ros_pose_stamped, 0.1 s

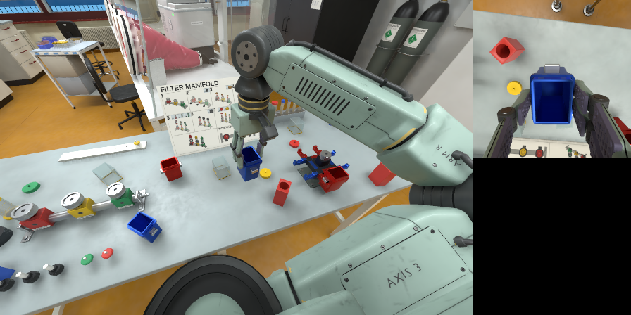R 533 -151 225, 0 1 -100, -11 99 1, 52. Base. Head -17 46. Camera 233 -24 550, 67 -20 -72, -29 -96 0
pose: {position: {x: 0.5327, y: -0.1510, z: 0.2249}, orientation: {x: -0.055, y: 0.998, z: 0.004, w: 0.001}}
gripper: {position: 0.0520}
base: {forward: 0.0000, left: 0.0000, turn_left: 0.000}
head: {pan: -0.298, tilt: 0.801}

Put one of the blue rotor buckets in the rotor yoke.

pose: {position: {x: 0.5365, y: -0.2066, z: 0.2279}, orientation: {x: -0.042, y: 0.999, z: 0.000, w: -0.001}}
gripper: {position: 0.0426}
head: {pan: -0.297, tilt: 0.801}
